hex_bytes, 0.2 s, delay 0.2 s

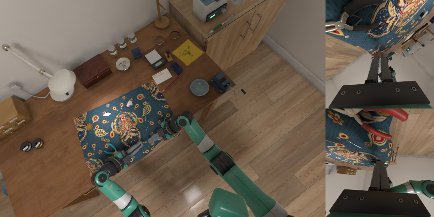R -150 893 121, -73 63 -28, 40 5 -92, 0. L -204 888 100, 56 54 63, -37 -51 77, 6. Base. Camera 1697, -9 95 31, 100 10 0

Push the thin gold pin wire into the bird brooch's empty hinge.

7F87F9804800800800FFF800800800800800800F55800800800
